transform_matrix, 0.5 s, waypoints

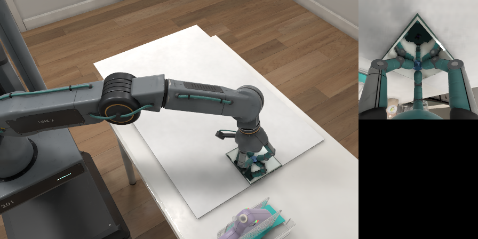R 459 649 12, 19 18 -96, -25 96 13, 18, tips 0 -19 133, 14 8 133, -15 8 133. Camera 766 186 840, -53 33 -78, 53 85 0
matrix: -0.948 -0.255 0.190 0.459 -0.221 0.958 0.181 0.649 -0.228 0.130 -0.965 0.012; gripper: 0.018; thumb: 0.000 -0.019 0.133; index: 0.014 0.008 0.133; middle: -0.015 0.008 0.133

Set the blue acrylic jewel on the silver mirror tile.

matrix: -0.948 -0.255 0.190 0.459 -0.221 0.958 0.182 0.649 -0.228 0.130 -0.965 0.014; gripper: 0.024; thumb: 0.000 -0.023 0.133; index: 0.018 0.010 0.133; middle: -0.017 0.010 0.133
